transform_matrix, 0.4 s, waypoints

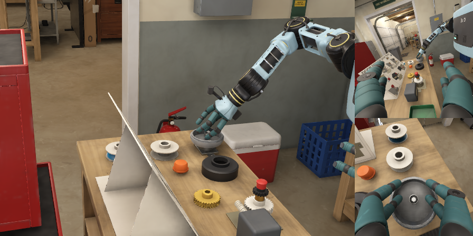R 466 -370 77, 63 -14 -77, -22 -98 0, 47, tips 19 -32 131, 19 31 131, -19 32 131, -19 -32 131. L 349 306 319, 20 -98 -7, -95 -17 -27, 112, tips 19 66 131, 19 -66 131, -19 -66 131, -19 66 131. Base. Camera 876 970 718, -21 -89 -40, -98 21 5
right matrix: 0.748 -0.220 0.627 0.466 -0.171 -0.975 -0.139 -0.370 0.642 -0.004 -0.767 0.077; gripper: 0.047; thumb: 0.019 -0.032 0.131; index: 0.019 0.031 0.131; middle: -0.019 0.032 0.131; ring: -0.019 -0.032 0.131
left matrix: -0.251 -0.948 0.198 0.349 -0.117 -0.173 -0.978 0.306 0.961 -0.269 -0.068 0.319; gripper: 0.112; thumb: 0.019 0.066 0.131; index: 0.019 -0.066 0.131; middle: -0.019 -0.066 0.131; ring: -0.019 0.066 0.131
base: 0.000 0.000 0.000

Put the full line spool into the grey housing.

right matrix: 0.748 -0.220 0.627 0.467 -0.171 -0.975 -0.139 -0.370 0.642 -0.004 -0.767 0.086; gripper: 0.050; index: 0.019 0.033 0.131; middle: -0.019 0.034 0.131; ring: -0.019 -0.033 0.131
left matrix: -0.250 -0.948 0.198 0.348 -0.117 -0.173 -0.978 0.306 0.961 -0.267 -0.067 0.319
